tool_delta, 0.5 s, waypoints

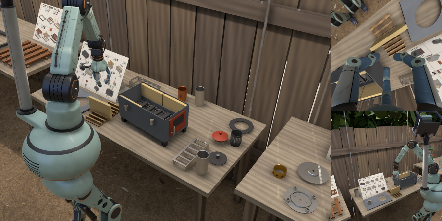R -367 1002 1678, 1 100 1, 15 -1 99, 35, tips 0 -26 147, 22 13 147, -22 13 147. Base. Camera 1902, 0 58 81, 100 0 0

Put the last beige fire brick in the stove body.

R499500500500500500501t500500500i500500500m501500500 B486517500
